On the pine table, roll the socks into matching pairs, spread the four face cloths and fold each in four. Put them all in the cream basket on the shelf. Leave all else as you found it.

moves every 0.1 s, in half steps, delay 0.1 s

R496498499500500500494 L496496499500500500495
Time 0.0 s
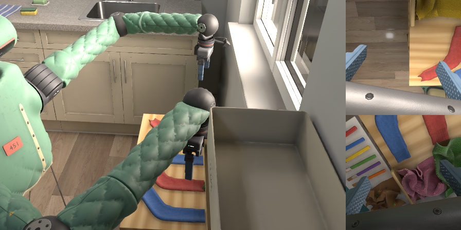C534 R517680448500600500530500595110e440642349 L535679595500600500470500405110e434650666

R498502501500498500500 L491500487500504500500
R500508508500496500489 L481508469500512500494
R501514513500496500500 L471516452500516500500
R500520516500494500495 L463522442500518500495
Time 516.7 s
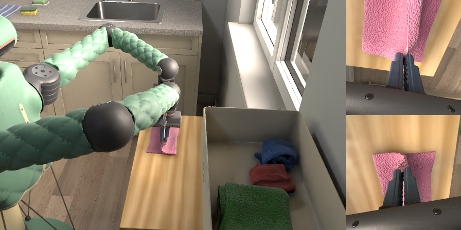C534 R492719524493600501400493494005e460618411 L491719575493600501400493507004e418667674

R484536500 L482534500
R490530500 L488528499
R494516499 L492514500
L496502499
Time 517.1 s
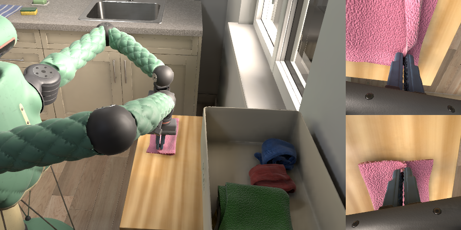C534 R489727524493600501400493494005e461621412 L487727575493600501401493507004e416667675

hold
hold
L489492503
R496496501 L478490505
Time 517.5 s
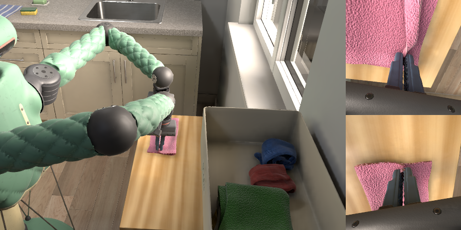C534 R489728524493600501400493494005e461621412 L487728575493600501401493507004e415666675

L474494504
R494498501 L477500503
hold
L494498501
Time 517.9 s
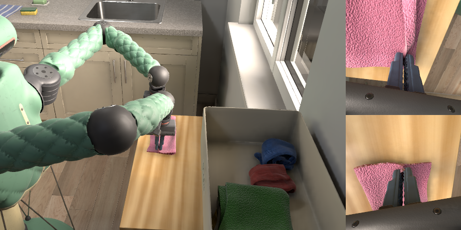C534 R488728525493600501400493494005e461621412 L482728576493600500400493507004e412665676

hold
R499498498
R499498498498500500504 L498496500500500500505
R497496497
R494494499500500500513 L496494501500500500514
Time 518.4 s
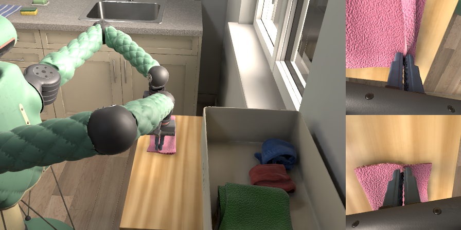C534 R488728525493600500400493494007e461621413 L482728576493600500401493507006e411665676

R492492500 L492490500
R490490500500500500511 L490488500500500498511
R490486500 L490486500
R490482498500500500507 L488484499500500500507
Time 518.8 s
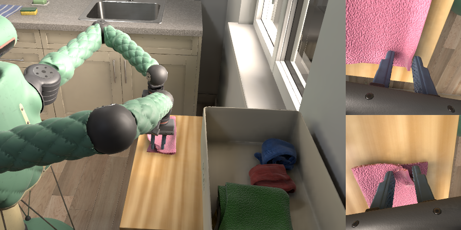C534 R487727525493600500400493494029e461620412 L481726576493600500400493507029e410664677

R490478498 L488478499
R490474498500498498505 L492474498500498500500
R487468493506488493500 L498474500502484500500
R485466486511478488505 L506476499502470500504
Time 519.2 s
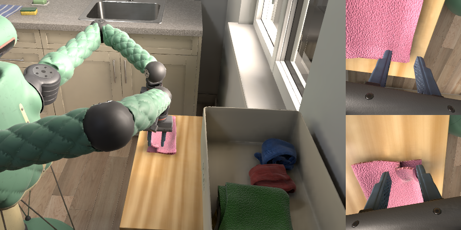C534 R485722524494600500400494493041e460618412 L479722576493600500400493505036e408663677

R486466482514474485500 L508478500502464500500
R487470485512476484500 L508480500500466500500
R490480491509484490500 L504486501500478500500
hold
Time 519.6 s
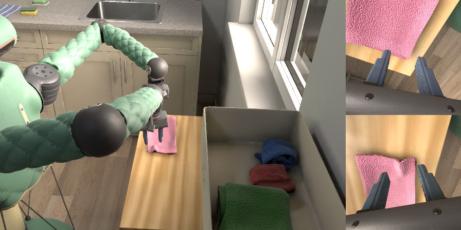C534 R483716521503600509403505475046e456614402 L481718577493600499402493481040e409663677

R498496500
hold
R497498497500500498503 L499498498500498498500
R491498494506494491500 L500498498500484498500
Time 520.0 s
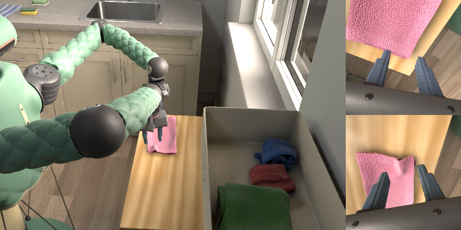C534 R483716521503599510404506474046e456614401 L482719577492600499402492480040e409663677

R486500490513486482503 L502498499500470500500
R481500485516482477500 L504498499500464500500
R477502484514482475503 L506498499500464500500
R474502481514484475500 L508500500500464500500
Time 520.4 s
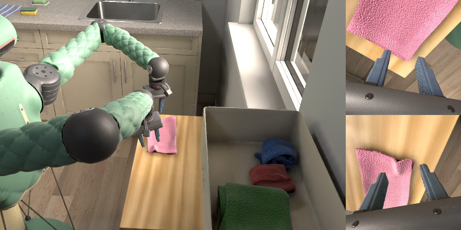C534 R479717519517596521409523465054e453611393 L483719577493600497410493457040e409663677

R470502480516482475503 L508500500500464500500
R468500478516482475500 L510500500500464500500
R465502475516482477500 L511500498500462500500
R463502476516482477500e496546439 L511500498500462500500
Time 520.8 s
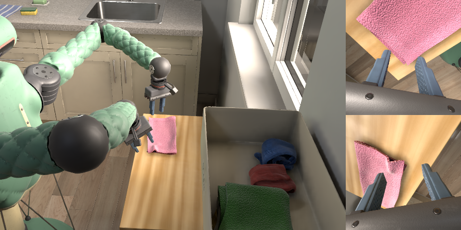C534 R474717515529590533419541459057e450611386 L485719577494600496423493437040e409663677

R464502477514482477505e504582423 L510500500500464498500
R463502476516482475500e504610417 L512500501500464498500e504510499
R463502475516482475503e497618413 L512502501500464500500
R464502477516482475500e490624415 L511500498500464500500
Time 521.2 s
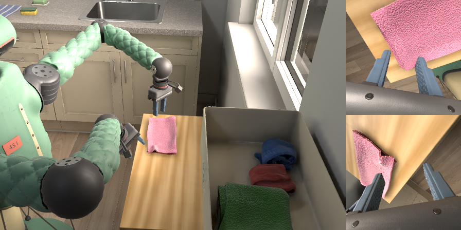C534 R466718510538580547433558454065e449625370 L488720577496600494442493419040e409664677

R464500479516482475503e483632416 L508500500500464500500
R466500479516482475500e475634424 L508500500500464500500
R469498482514482477503e469630431 L508500500500464500500
R471500485514482477500e462632435 L508500502500462500500e511506498
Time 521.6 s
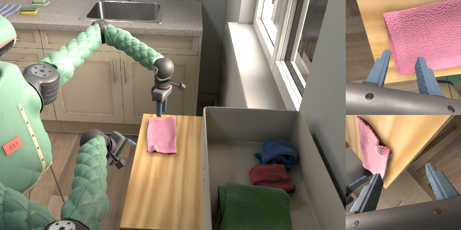C534 R460719506544567560451574454071e445650353 L490721577497600493465493407040e410664677

R475498486516482475503e455628440 L508498502498462500500e505498497
R478496488516482475500e450620445 L504498499499464498500
R482498491516484477500e449614455 L502500499500466498500
R489496495510490484500e467568474 L502496499500478500500
